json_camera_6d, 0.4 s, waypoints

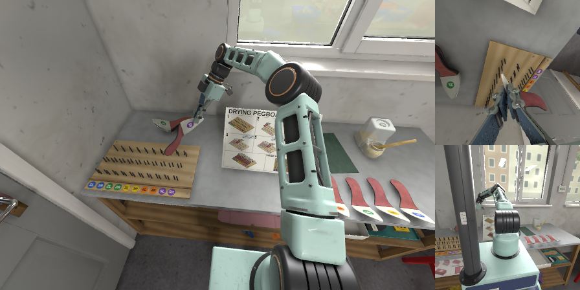R -94 -117 785, -46 74 49, 47 67 -58, 3. Base. Head 6 49. Camera 757, 0 -66 -75
{"arm": {"position": [-0.094, -0.117, 0.785], "rotation": [0.755, 0.038, 0.654, 0.465, 0.672, -0.576], "gripper": 0.003}, "base": [0.000, 0.000, 0.000], "head": [0.101, 0.852]}

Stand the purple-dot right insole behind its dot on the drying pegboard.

{"arm": {"position": [-0.141, -0.069, 0.837], "rotation": [0.612, -0.145, 0.777, 0.680, 0.598, -0.424], "gripper": 0.000}, "base": [0.000, 0.000, 0.000], "head": [0.098, 0.850]}
